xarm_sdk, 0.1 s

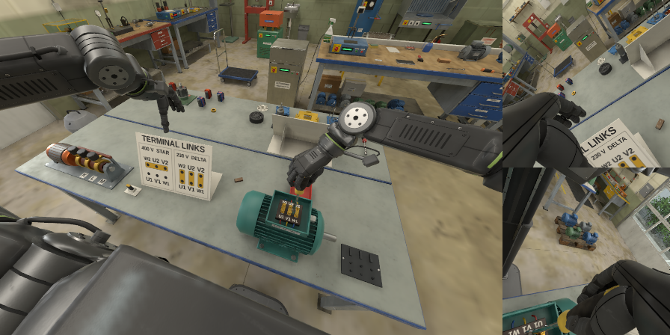R 423 -21 414, 0 0 -100, -64 77 0, 19, tips 17 24 104, 17 53 105, 2 57 106, -11 49 101, -23 50 92. L 443 370 528, 0 0 -100, -98 -21 0, 81, tips 13 10 103, 18 -89 104, 3 -90 105, -11 -90 102, -24 -88 86. Base. Camera 127 27 802, 61 21 -77, 33 -94 0
right.set_servo_cartesian([423.2, -20.6, 414.2, 180.0, 0.3, -140.4])
right.set_gripper_position(199)
right.move_thumb(17.2, 23.7, 104.0)
right.move_index(17.5, 53.2, 105.1)
right.move_middle(2.4, 57.0, 106.1)
right.move_ring(-10.6, 49.0, 100.9)
right.move_little(-22.8, 50.0, 91.8)
left.set_servo_cartesian([443.2, 369.9, 527.6, 179.9, 0.0, -77.9])
left.set_gripper_position(850)
left.move_thumb(12.6, 10.4, 103.3)
left.move_index(17.7, -89.0, 104.3)
left.move_middle(3.4, -89.5, 105.3)
left.move_ring(-10.5, -90.1, 102.1)
left.move_little(-23.7, -87.9, 85.7)
base.move(0.0, 0.0, 0.0)

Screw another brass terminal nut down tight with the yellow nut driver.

right.set_servo_cartesian([423.4, -21.6, 410.6, 179.8, 1.0, -140.4])
right.set_gripper_position(41)
right.move_thumb(14.6, 50.0, 93.5)
right.move_index(16.6, 38.2, 99.2)
right.move_middle(3.8, 44.1, 101.0)
right.move_ring(-10.7, 47.4, 100.3)
right.move_little(-22.8, 49.9, 91.8)
left.set_servo_cartesian([443.3, 369.7, 527.6, 179.9, 0.0, -77.9])
base.move(-0.1, 0.0, 0.0)
